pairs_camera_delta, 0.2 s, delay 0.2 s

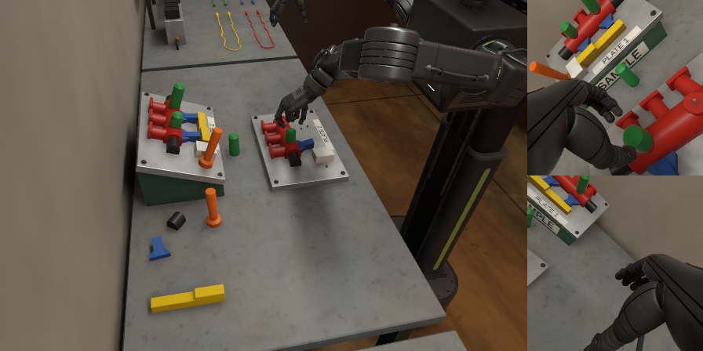R 80 -481 1209, 0 73 68, -99 11 -13, 81, tips 13 -10 103, 18 89 104, 3 90 105, -11 90 102, -24 88 86. L 79 -151 1086, 0 73 69, 98 -13 15, 38, tips 12 -14 104, 20 -64 105, 5 -65 105, -8 -34 52, -18 -33 47. Base. Camera 749, 0 -73 -68

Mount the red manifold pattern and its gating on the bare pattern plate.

R: position x=+0 y=+0 z=+0 rotation rx=+0.0 ry=+0.0 rz=+0.0 thumb thumb_x=+0 thumb_y=+0 thumb_z=+0 | L: position x=+0 y=-4 z=-4 rotation rx=-0.1 ry=+0.1 rz=-0.1 grip=+1 thumb thumb_x=+0 thumb_y=+0 thumb_z=+0 index index_x=+0 index_y=+0 index_z=+0 middle middle_x=+0 middle_y=+0 middle_z=+0 ring ring_x=+0 ring_y=+0 ring_z=+3 little little_x=+0 little_y=+0 little_z=+1 | base forward=+0 left=+0 turn_left=+0.0
